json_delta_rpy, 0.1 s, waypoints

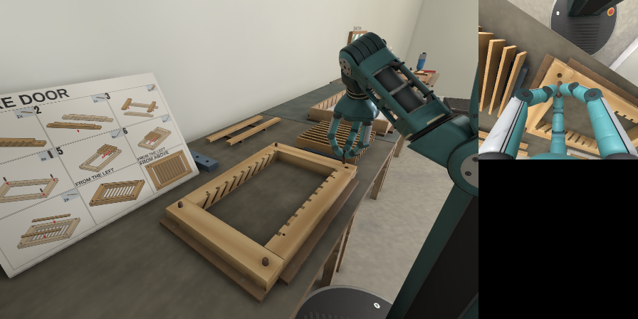R 157 -184 79, 4 -2 -100, 52 86 0, 4, tips 0 -9 152, 10 6 152, -10 6 152. Base. Camera 337 394 357, 15 -86 -48, -99 -16 -2

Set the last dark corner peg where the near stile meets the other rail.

{"arm": {"position": {"x": -8.2, "y": 0.7, "z": -4.0}, "rotation": {"roll": -2.0, "pitch": -3.6, "yaw": 0.0}, "grip": 0.00, "thumb": {"thumb_x": 0.0, "thumb_y": 10.6, "thumb_z": -5.8}, "index": {"index_x": -14.5, "index_y": -8.4, "index_z": -9.0}, "middle": {"middle_x": 14.5, "middle_y": -8.4, "middle_z": -8.9}}, "base": {"forward": 0.5, "left": 0.0, "turn_left": 0.0}}
